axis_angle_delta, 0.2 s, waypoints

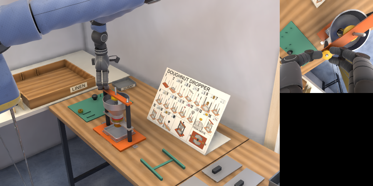R 614 -94 241, 0 -2 -100, -70 -71 1, 16, tips 0 -21 158, 15 17 159, -15 17 160. Base. Camera -269 -1366 1036, 58 66 -48, 74 -67 -3

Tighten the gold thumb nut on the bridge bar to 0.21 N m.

position: 0.0 0.0 0.0; rotation: -0.01 -0.02 -1.00 24.3; gripper: 0.1; thumb: 0.0 1.2 -0.6; index: 0.0 -1.0 -0.5; middle: 0.0 -1.0 -0.5
base: 0.0 0.0 0.0
